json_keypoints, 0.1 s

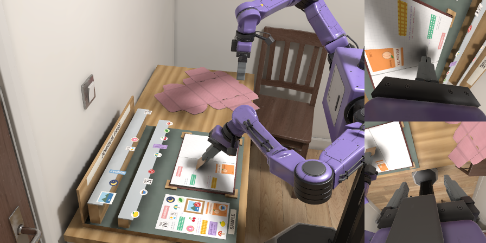R 459 -80 285, 0 0 -100, 0 -100 0, 94. L 546 191 73, 56 1 -83, 83 0 56, 0. Base. Camera 455 1256 919, 14 -82 -55, -98 -18 2
{"right": {"points": [458.9, -80.1, 405.0, 458.9, -23.0, 285.1, 458.8, -137.0, 285.0]}, "left": {"points": [478.6, 190.5, 172.0, 554.4, 191.3, 78.5, 537.7, 191.3, 67.1]}, "base": [0.0, 0.0, 0.000]}

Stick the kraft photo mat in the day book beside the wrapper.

{"right": {"points": [458.8, -80.0, 405.0, 458.9, -22.9, 285.1, 458.8, -136.9, 285.0]}, "left": {"points": [486.1, 190.9, 166.8, 546.8, 191.8, 62.8, 528.8, 191.8, 54.2]}}
